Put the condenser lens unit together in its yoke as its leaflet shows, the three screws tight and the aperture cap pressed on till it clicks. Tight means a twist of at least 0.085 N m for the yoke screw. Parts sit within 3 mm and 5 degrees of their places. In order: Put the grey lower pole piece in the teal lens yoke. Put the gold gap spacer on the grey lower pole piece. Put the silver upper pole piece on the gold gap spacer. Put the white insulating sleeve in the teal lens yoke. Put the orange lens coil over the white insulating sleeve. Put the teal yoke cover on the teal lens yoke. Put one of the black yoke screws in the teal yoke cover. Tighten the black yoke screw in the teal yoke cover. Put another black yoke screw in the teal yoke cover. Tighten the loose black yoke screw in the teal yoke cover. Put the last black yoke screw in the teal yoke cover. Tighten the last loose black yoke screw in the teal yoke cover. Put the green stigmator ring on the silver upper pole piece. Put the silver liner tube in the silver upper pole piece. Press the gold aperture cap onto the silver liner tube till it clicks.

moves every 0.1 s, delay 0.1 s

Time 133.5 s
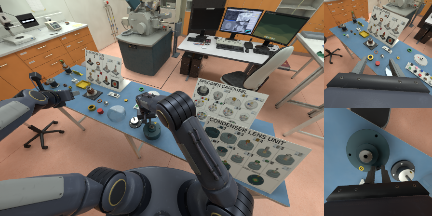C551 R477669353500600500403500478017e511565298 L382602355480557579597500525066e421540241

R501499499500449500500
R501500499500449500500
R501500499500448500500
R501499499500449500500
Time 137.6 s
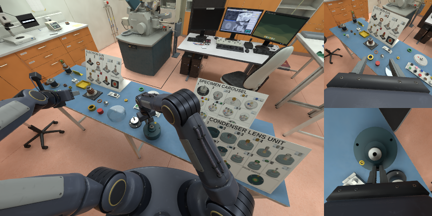C551 R477670352501600499411500455008e514566301 L382602356480557579597500525066e421540241

R500499501501552500500
R500499501501551500500e483503488
R500499501502551500500
R500499501502552500500
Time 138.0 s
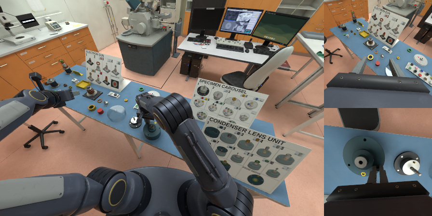C551 R477670352501600499405501531008e507566296 L382602356480557579597500525066e421540241

R501499501501552500500
R501499501501551500500
R501499501501552500500
R501499501501552500500
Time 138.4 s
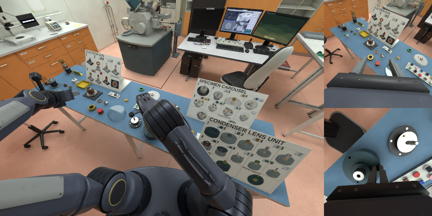C551 R477670352500600499454501589008e501568292 L382602356480557579597500525066e421540241

R501499500501552499500e483510488
R501499500501553499500
R501499500501548499500
R501499500501530500500
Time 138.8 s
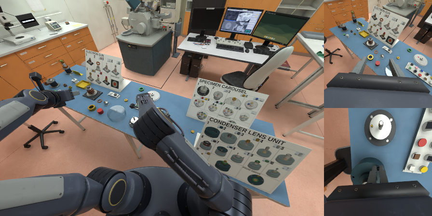C551 R477670352500600499530501595008e495572287 L382602356480557579597500525066e422540241

R501499500501510500500
hold
hold
R501499500500499500514
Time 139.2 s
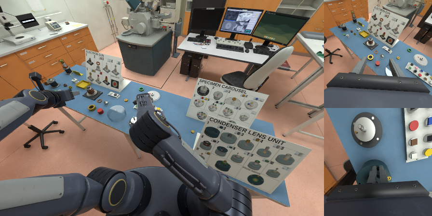C551 R477670353500600500555500584008e493573286 L382602356480557579597500525066e422540241

R501499499500499500509
hold
hold
hold
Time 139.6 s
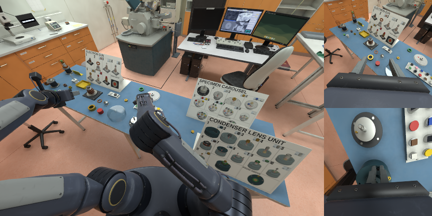C551 R477670353500600499554500584017e493573286 L382602356480557579597500525066e422540241

hold
R501499499500497500500
R501499499500479500500
R501500499500459500500
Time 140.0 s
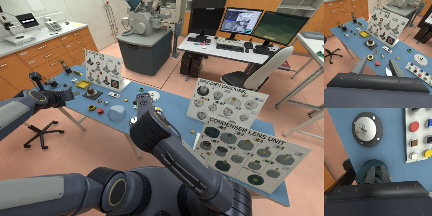C551 R477670353501600499549500587017e494573286 L382602356480557579597500525066e422540241

R501500499500450501500
R501499499500448501500
R501499499500450500500e510495507
R501499499500449500500
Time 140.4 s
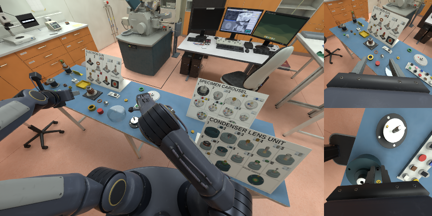C551 R477670353500600500477500597017e499569290 L382602356480557579597500525066e422540241

R501499499500448500500
R501499499500449500500
R501499499500448500500
R501499499500449500500
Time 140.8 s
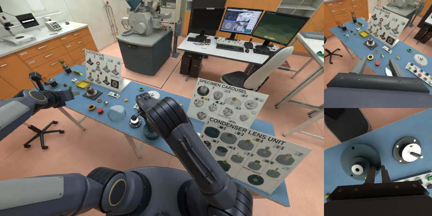C551 R477670353501600500415500553017e504567294 L382602355480557579597500525066e422540241

R501499499500449500500
R501499499499449500500
R501499499499450500500
R500499499500449500500
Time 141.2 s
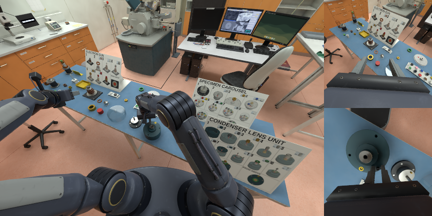C551 R477670353501600500403501478017e511566299 L382602355480557579597500525066e422540241

R500499499500449500500e511501509
R501500499500448500500
R501500499500448501500
R501499499500449501500
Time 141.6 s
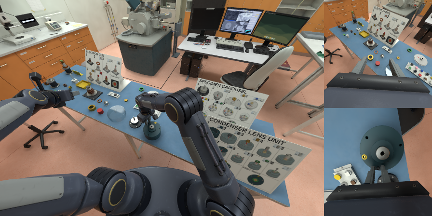C551 R477670353501600500446500416017e517566303 L382602355480557579597500525066e422540241

R501499499500448500500
R501499499500448500500
R501499499500449500500
R501499499500448500500
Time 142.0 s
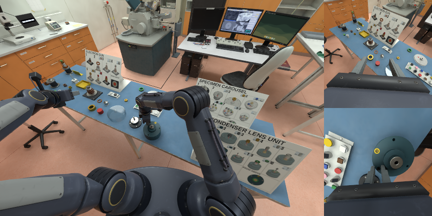C551 R477670353500600500520500402017e524567308 L382602355480557579597500525066e421540241

R501500499500448500500
R501500499500448500500e509506508
R501499499500449500500
R500499499500449500500
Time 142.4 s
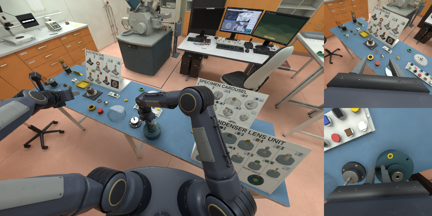C551 R477670353500600500584499445017e529569312 L382602355480557579597500525066e421540241

R501499499500448500500
R501499499500452500500
R501500499500470500500
R501500498500490500500
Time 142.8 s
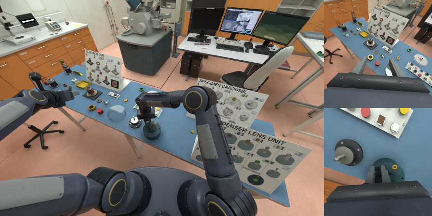C551 R476669353501600500599499514017e534572315 L382602355480557579597500525066e421540241

hold
R500499499500500501483
hold
R501499499500501500500
